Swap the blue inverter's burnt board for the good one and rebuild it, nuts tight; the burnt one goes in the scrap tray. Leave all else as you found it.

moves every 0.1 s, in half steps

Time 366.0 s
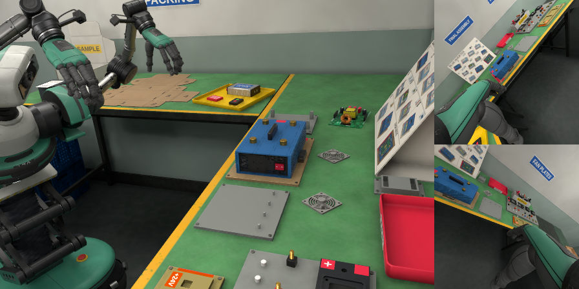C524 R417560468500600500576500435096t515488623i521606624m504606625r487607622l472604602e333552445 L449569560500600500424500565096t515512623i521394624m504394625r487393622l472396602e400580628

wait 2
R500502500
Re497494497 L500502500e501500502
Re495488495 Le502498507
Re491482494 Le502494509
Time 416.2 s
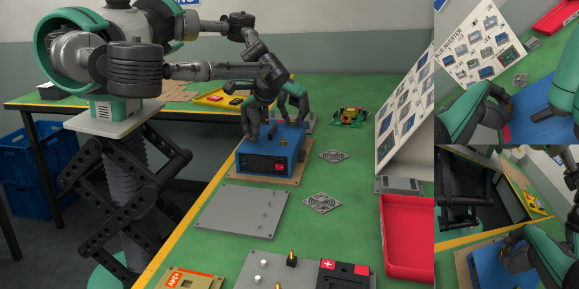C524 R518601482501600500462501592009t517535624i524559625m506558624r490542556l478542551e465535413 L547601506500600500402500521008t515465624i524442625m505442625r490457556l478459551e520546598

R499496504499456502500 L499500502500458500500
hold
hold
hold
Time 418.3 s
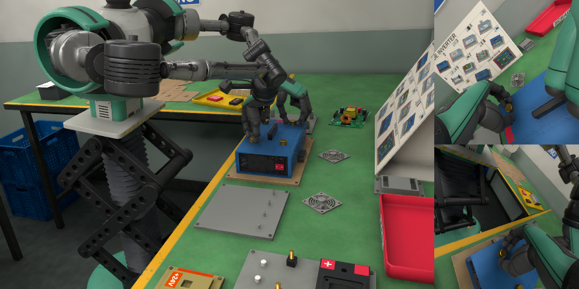C524 R518601483501600499487502599024t516527624i524567625m506565625r490541558l478541552e460534410 L548601506499600501411499546025t514474624i525433625m505434625r490458558l478460553e518544603

R498500499502606499500i500500501m501502500r500499503l501499506e444450464 L499498502499606502500r500503504e479474546
R498498499502594499500r500500502l500500505 L501498498498594501500i499501500r500502504l500500502
R500498500501578498500r500500502e478432496 L502496499498580501500
R500500500500568500500r500500502 L502498499498570501500
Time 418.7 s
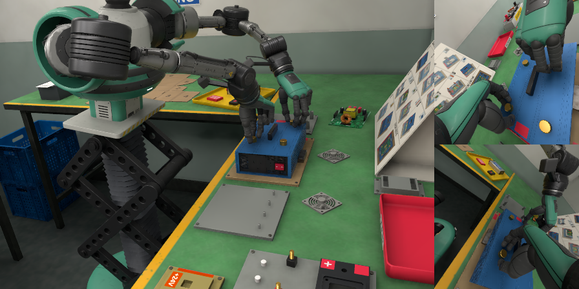C524 R518601483501600499550501587027t515526624i524568626m506567625r490541563l478539558e452523405 L547601506500600501458499591026t515474624i524432625m506433625r490461564l478460557e515540609

R498500501500566500500r500500502l501500501e492476500 L502498501498566499500r500499502l501500502e503500497
R497500503502570501500r500500502e487528486 L500498500498570499500
R500500500500574500500e494562486 L500498500500574500500
R503498497501580498500r500499501e502562492 L501498498499578502500l500501501
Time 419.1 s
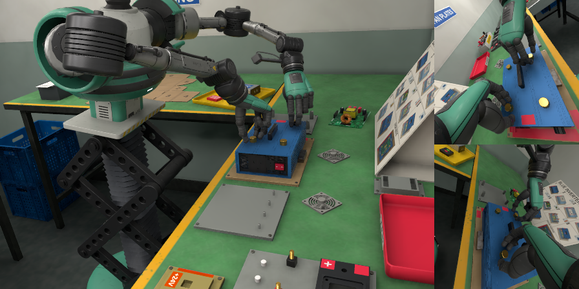C524 R517601483499600499584501554027t515526624i524568626m506567625r490541565l479539559e450525404 L548601507500600501505499600026t515474624i524432625m506433625r490460566l479460559e517542606

R503498497501594498500r500499501 L502498499499592502500
R502500499501608498500 L500502500501608502500
R504500501499618498500m499503501e579520551 L501500498500616500500
R502500501498620499500m500501500 L501500498500618500500
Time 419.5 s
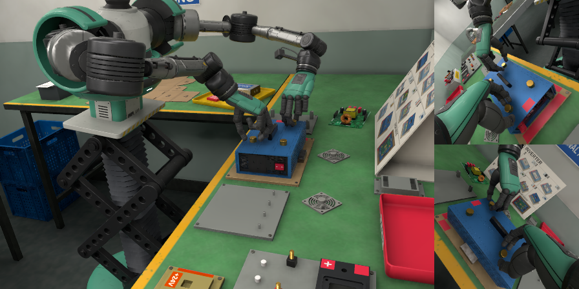C524 R518601483500600500599500487027t515526624i524568626m506567625r490540566l479539559e459533409 L548601506500600500568500573026t515474624i524432625m506433625r490460566l478461559e522545592

R501498502498618499500e590510580 L501498498502618501500e522488382
R499498502500618500500e582508587 L501498498502620501500
R498500501498618501500e573482588 L501496498502620499500
R498502501498614501500e561460587 L500500500502614499500
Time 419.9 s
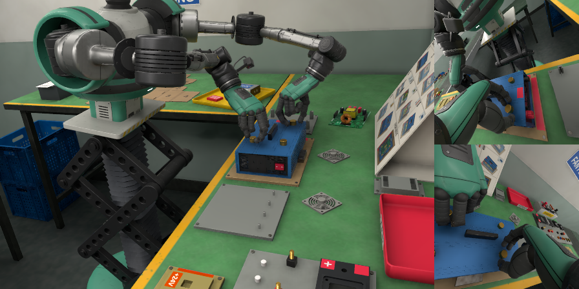C524 R518601483501600501558500419027t515526624i524568626m507568625r490540566l479539559e475534425 L548601506500600499600500500026t515474624i524432625m506433625r490460566l478461559e526544569

R499496502498596501500e544458574 L500498500502594499500
R499498502498570501500 L499500502504570499500e494482453
R498498499499540502500 L502498501502540499500
R498500499
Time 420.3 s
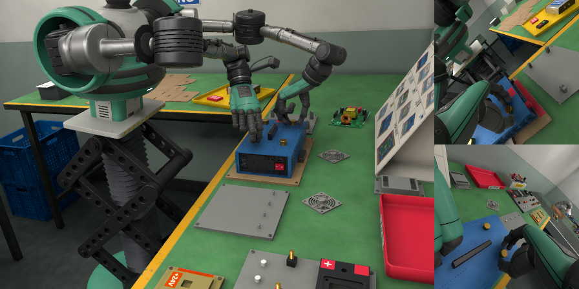C524 R518601483501600499510499401027t515526624i524568626m507568625r490540566l479539559e481530435 L548601506499600500587500451026t515474624i524432625m506433625r490460566l478461559e525541559

hold
hold
hold
hold
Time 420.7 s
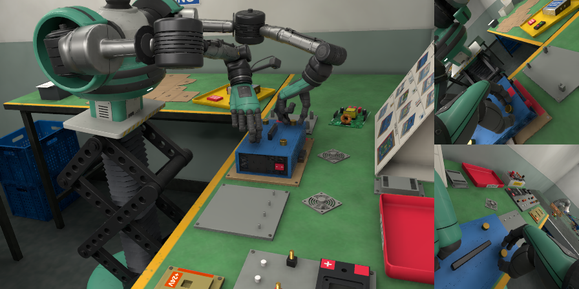C524 R518601483500600500509500400027t515526624i524568626m507568625r490540566l479539559e481530435 L548601506500600500587500450026t515474624i524432625m506433625r490460566l478461559e525541559

hold
L499498498
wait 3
Rt500504500i500493499m500495500 Lt500496500i500505500m500505500
R500500500500498500500 L500500500
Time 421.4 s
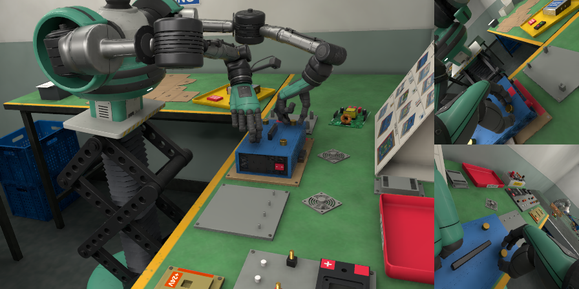C524 R518601483500600500509500400025t515527624i524566626m507567625r490540566l479539559e481530435 L548601506500600500587500451024t515473624i524433625m506434625r490460566l478461559e525541558

R500500500500496500500t500504500i500494500m500495500 L500500500500498500500t500496500i500505500m500505500
R500500500500492500500t500503500i500496500m500495500 L500500500500492500500t500497500i500505500m500505500
R500498500500480500500t500503500i500495500m500495500e497478497 L499500502500480500500t500497500i500505500m500505500
R500500500500462500500t500503500i500494500m500495500e493456496 L499500502501462498500t500497501i500506500m500501500
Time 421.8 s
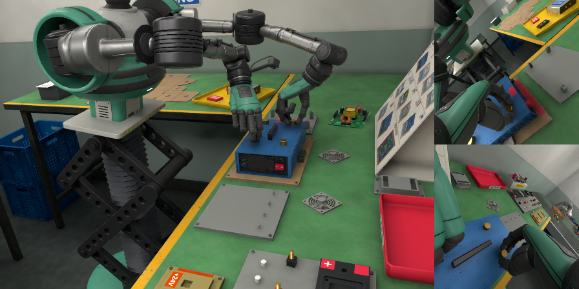C524 R518601483500600500516500401014t515531624i524559626m507560626r490540566l479539559e480528435 L548601506500600500590500456014t515468624i524440626m506439626r490460566l478461559e525541559

R499500502500430500500t500499500i499499500m500499500 L501500502501430498500t500501500i500501499m500502499
R499500502500402500500t500509498i498496498m499496498r500500499 L501500502498402499500t501491497i499504498m500507497r500500499l501500499e507506572
R500500500500388500500t501518494i498492496m499491495r500500497l500500498 L501500502498386499500t502482493i498509496m500511495r500500497l501499497
R500498500500384500500t502524491i498487495m499488494 L502498501498382499500t503476491i498512496m499514494
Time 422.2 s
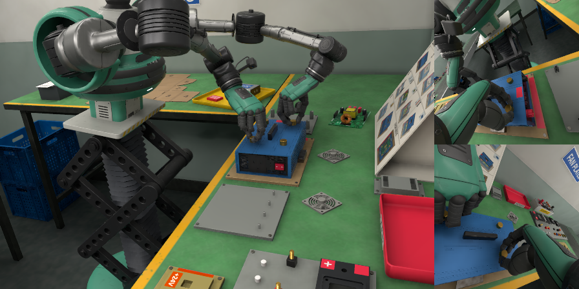C524 R518601483500600500569499428011t516532624i524558625m506559625r490540565l479539559e474520427 L548601506500600500599499514010t515466624i524441625m506440626r490460565l479461558e526542572

R500498500499384502500r500500497l501500497 L500498500498382499500t503478492r500500497l501500497e489502617
R501498498499382502500t502523491m500488495r500500497e420486422 L499498502498382499500i497512496r500500497l500500498
R501498498500382500500r500500497l501501498e419484432 L499498502499382498500i497512495l500500498
R501498498502386501500t501523491r500500497l500500498 L502498501499384498500t502479491r500500497l500500498
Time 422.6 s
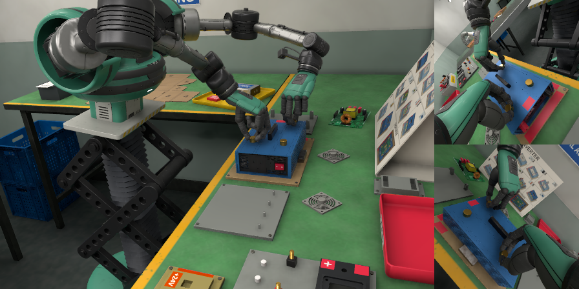C524 R518601483500600499600500501009t516533624i524555625m507558625r490540561l479540555e460517412 L548601506500600501558499582008t515465624i524442625m505441626r490460561l479460555e522542594

R501498498502404501500e451472474 L502498501496402499500e481484555
R501500498502422501500r500501497l500500498 L502500501496420499500r500499497l500499498
R501500498502432501500 L501498502499432498500
R502498499502438501500 L501498502499436498500
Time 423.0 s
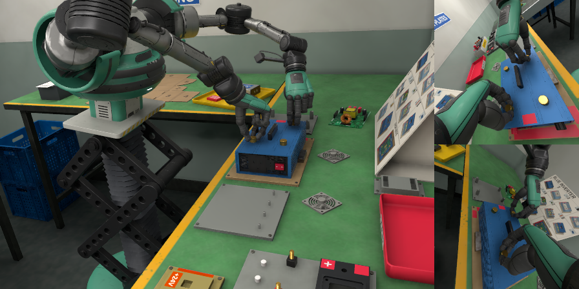C524 R517601483500600499582501557009t516534624i524556625m507559625r490540558l479540553e453511410 L547601506500600501501499600008t515465623i524442625m505442626r490459558l478460552e518538606

R504498499500444500500m499487494r500501499l500501498e501496502 L502498501499442498500m500512494r500499499l500499499e491476518
R504498499500448500500e497548481 L502498501498448499500
R504498499500450500500e491580466 L502498501500450500500e496500507
R502498499500448500500t500523491i497491496r499501499l500501499e495588472 L500498500502448501500t501480493i497511496r499499499l500499499e496520505
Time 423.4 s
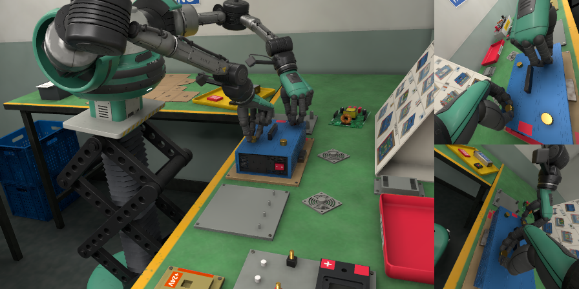C524 R517601483500600499556501583009t517533624i524556625m507558625r490541557l478541551e453516407 L547601506500600500465500593008t515465623i524442625m506441626r490458557l478459552e516536609

R504498499500432500500e504600485 L499500502502432501500t501485495i498509497m500509495e498540499
R504496499499410502500 L499500502500410500500t501482494i498510497m500511495r499499499
R502496499501394502500 L500498500499394498500t501480492i497512495m500512494
R504496501502386501500 L500498500499386498500t501479492m499514493
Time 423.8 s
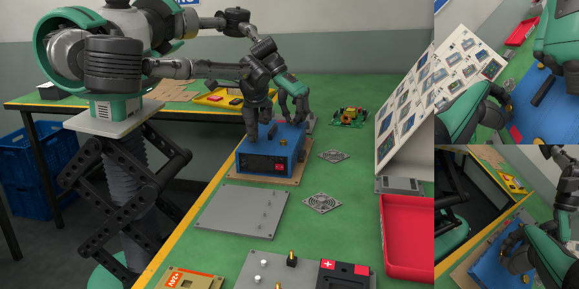C524 R518601483500600499502501600009t517533624i524557625m507558625r490542556l478542551e457532408 L547601506500600500420500559009t515465624i524442625m506441626r489457556l478458551e517542606

R504494501502396501500 L500496500501396498500
R504494501500418500500 L500496500500418500500
R501494502498448499500t498523491i498488496m498489494r500501500e538500535 L501496502500450500500
L499496502500478500500
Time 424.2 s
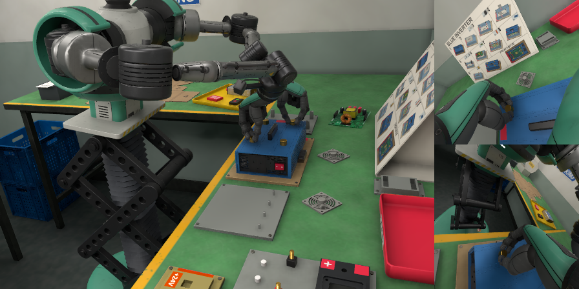C524 R518601483501600500447500585009t517533624i524557625m507558625r490542556l478542551e467537416 L548601506500600500400500506009t514466624i523442625m505441625r489457556l478458551e522546594

hold
R503494503
L499496504
Rt498516494i498493497m500492496 Lt501485495i499508497m500509496
R503496503t499505499i499498499m500498499 L499498504t500495499i500502499m500503499
R503498503t500499500i500501500m500501500 L501500502t500501500i500499500m500499500
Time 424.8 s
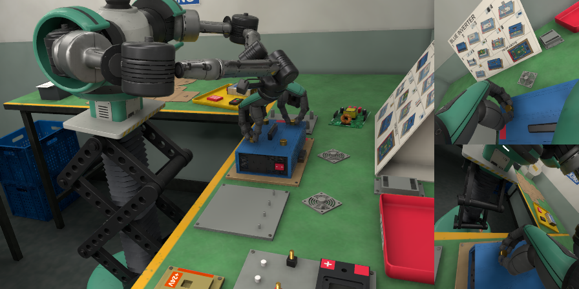C524 R518600483501600500445500584010t517533624i525557625m506559625r490543556l478542551e468536417 L548601506500600500400500503010t514466624i524442625m505441626r489457556l478458551e522546593

R501498502500502500500t500499500m500501500 L499500502500502500500t500501500i499499500m500499500
R501500502499506502500t499499500i500501500m500502500 L499502502500506500500t500501500i499498500m500498500
R502500501499520502500t499499500i500501500m500503500 L499502502500520500500t500502500i500498500m500498500
R502500501498540499500t498495499i500508499m500506500r500499502l500499501 L501500502500540500500t500506500i500494500m500493499r500501502l500501501
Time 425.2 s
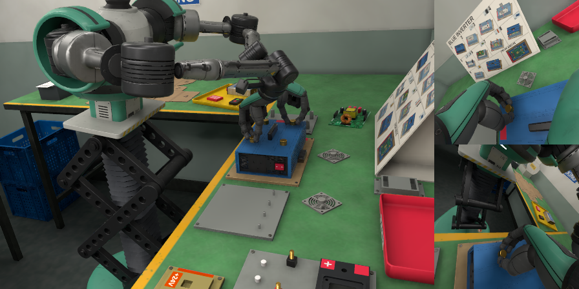C524 R518601483500600500450500586015t518530625i526559626m506561625r490543556l478542551e467537416 L548601506500600500400500509014t514469624i523439625m505438626r489457556l478458551e521546594

R500500500498574499500t497493499i500510499m500506500l500499503e450488455 L499500502502574501500t500507500i500493500r500501504l500501502
R498500499500600500500t498496500i498509500m500505500r500498506l501498506 L499500502501600502500t501504500m501496500l501502505
R497498497500610500500t499500500i498503500r500499504e431468450 L497498503499608502500m501499500r500501506l501501503e472476565
R499498498501606498500m501501500l500500502e444450464 L499496502498606501500l501501505e479470546
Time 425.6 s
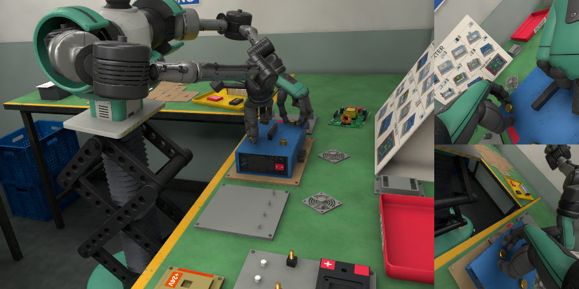C524 R518601483500600499508501600028t516525624i524569625m506567625r490541561l478539556e457533407 L547601506499600501423499564027t515474624i523433625m506432625r490459561l478460555e517543606

R500498500501592498500i500499500r500500502l500500502 L502496501498592501500r500501505l501501504
R499500502501576498500e479440494 L504498501498576501500r500500502l501501503
R499500502500566500500r500500502e494436507 L502498501498566501500r500500502
R498498499500564500500r500500502l501500502 L502498501498564499500l500500501
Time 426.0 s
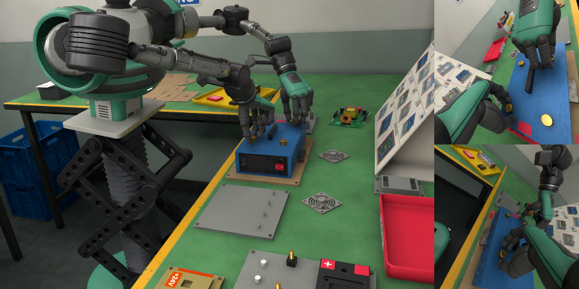C524 R518601483500600499560501580027t516526624i524568625m507567625r490541563l478539558e452521405 L548601506500600501469499595027t515474624i523432625m506433625r490460565l479461559e516540609

R498500499502564501500r500500502 L501498498500566500500
R500498500502566499500 L499498498500566500500
R500500500501568498500r500499501e510516503 L499498498499568502500e507512483
R502498501500580500500 L500500500502580501500
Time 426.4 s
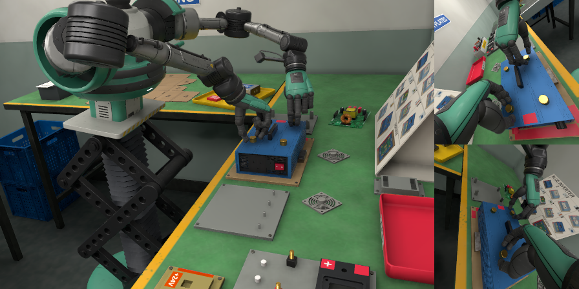C524 R517601483500600500589500546027t516526624i524568625m507567625r490541566l479539559e452520406 L548601506500600500514500599027t515474624i523432625m506433625r490460566l479461559e518543605

R502498501500600500500 L502500501502598501500
R504500499500614500500t499500501m499502501e569520544 L502500499501612502500e533510403
R502500499499618498500 L502502499499618502500
R502498501498618499500e587516576 L501498498500620500500e523494384
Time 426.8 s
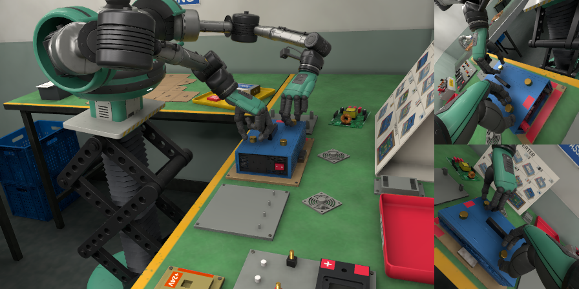C524 R518601483500600500597500475027t515526625i524568625m506568626r490540566l479539559e463524413 L548601506500600500576500564027t515474624i523432625m506433625r490460566l479461559e524545588

R499500502498620499500 L498500499502618501500
R498500501500620500500e569530581 L501498498502618499500e507482384
R498502501499618502500e559512580 L501500498502618499500
R498500501499602502500e545484572 L502498501502604499500
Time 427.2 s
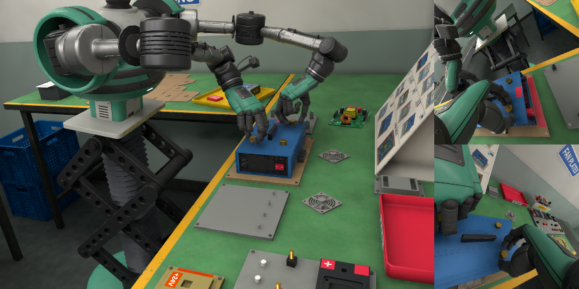C524 R518601483501600501548500412027t515526625i524568625m506568626r490540566l479539559e477528428 L548601506500600499599500488027t515474624i523432625m506433625r490460566l479461559e525543566

R499498502498582501500e530484556 L500498500502582499500
R498498501498552501500 L501498502502550499500
L500498500502522499500e498488483
hold
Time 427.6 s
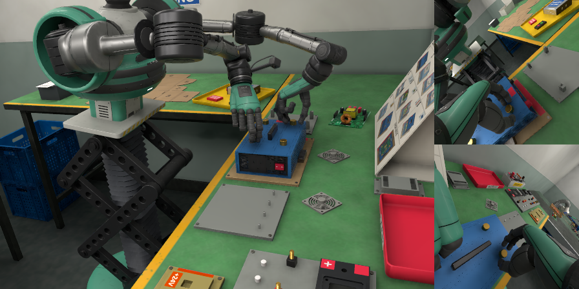C524 R518601483500600499510499400027t515526625i524568625m506568626r490540566l479539559e481527436 L548601506499600500587500451027t515474624i523432625m506433625r490460566l479461559e525541558

R500500500502500501500 L500500500
hold
Rt500505500i500498501m500496500 Lt500497500i500502500m500503500
Rt500506500i500496501m500494500 Lt500495500i500504500m500505500
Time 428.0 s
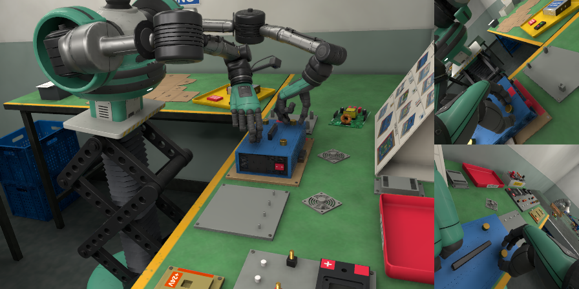C524 R518601483500600500510500400025t515527625i524568625m506567626r490540566l479539559e481527436 L548601506500600500587500451025t515474624i523433625m506433625r490460566l479461559e525540558

Rt500506500i500495500m500494500 L500500500m500505500
R500500500500496500500t500506500i500493500m500494500 L500500500500498500500t500496500i500504500m500505500
R500500500500492500500t500506500i500493500m500494500 L500500500500492500500t500496500i500504500m500505500
R500500500500478500500t500501499i500493499m500499499 L500500500500478500500i500504500m500505500
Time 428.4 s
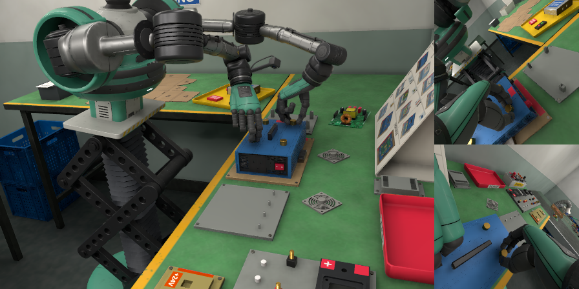C524 R518601483500600500512500401012t515533625i524560626m506560626r490540566l479539559e481527436 L548601506500600500588500452015t515468624i523438625m506439626r490460566l479461559e525540558

R500500500500460500500t500503499i500496499m500498499 L500500500500458500500t500501500i500504500m500500499
R502500501500426500500t501513496i499494498m500493497r500501499l500500499e478472467 L502500501499426498500t500498500i501500500m500502499
R502498501500400500500t502521493i498492497m500490496r500500497l500500497 L501500502499400498500t501488496i499504498m500507497r500500498l500500499e508506577
R500498500500386500500t503523492i498491497m500489496 L501500502498386499500t502479493i498509497m499512496r500500497l501500497
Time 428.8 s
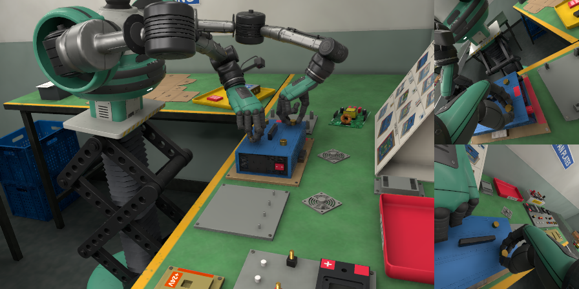C524 R518601483500600500555500416010t514534625i524557625m506559626r490540565l479539558e477522430 L548601506501600500600499496012t515467624i524439625m506439626r490460566l478461559e526542567

R500498500500384500500t503525491i498491497m499489495r500500497l501501497e437466427 L499500502498382499500t502476491i498512496m499514494
R502498501500382500500t504527489i497490496m499487494r500500497 L499500502498382499500t502477491r500500497l501499497e488500619
R502498501500382500500t504528488i497489495r500500497l501501498 L500498500498382499500t502477491r500500497
R502498499500384500500r500500497l500500498 L502498501498382499500l500500498
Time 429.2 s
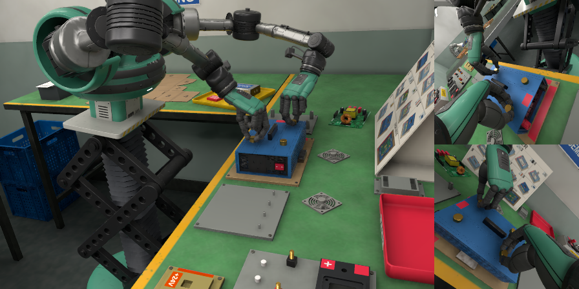C524 R517601483500600499599500483008t515534625i524557625m506559626r490540561l479540555e463517415 L548601506500600501572499570010t516466624i524441625m506440626r490460562l479460555e524542589

R502498499502388501500t504527489l500500498e434480455 L502500501496386499500r500500497l500500498e469482597
R502498499502406501500r500501497l500500498 L502498501496406499500
R504498501502424501500e481456503 L502498501498424499500t501476490r500499497l500499498
R501500502502434501500t503527489l500501498e499440525 L502500501500434500500
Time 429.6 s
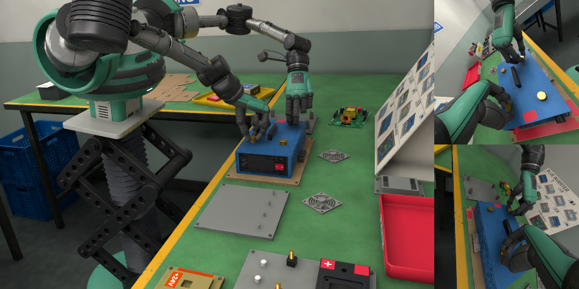C524 R517601483500600499588501548008t515535625i524557625m506559626r490541558l479540552e454512409 L548601506500600501512500599010t516466624i524441625m506441626r490459559l478460553e518539604

R504498501500440500500e509440534 L502500501499440498500
R504498501500448500500i498489496r500501499e506488510 L502498501499446498500r500499498l500499498
R506498502500454500500 L500498500500452500500
R503498503502456501500e490580460 L500500500500454500500
